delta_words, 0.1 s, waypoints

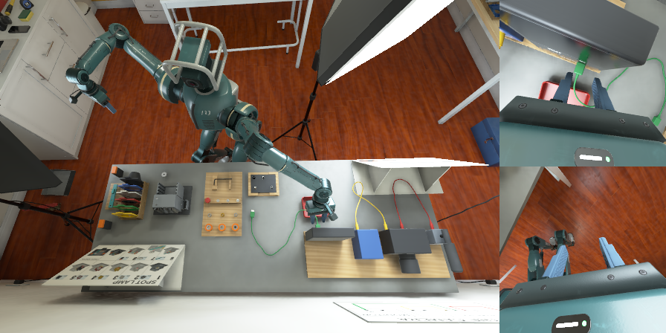R -740 905 706, 0 100 0, -83 0 56, 60. L 256 1036 170, 7 90 -43, -99 1 -14, 37. Base. Camera 1143, -4 92 38, 100 4 0

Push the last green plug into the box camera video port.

R near 1 tipaway 0 L left 33 up 25 away 22 tipaway 2 ccw 21 tipleft 1 B500500500
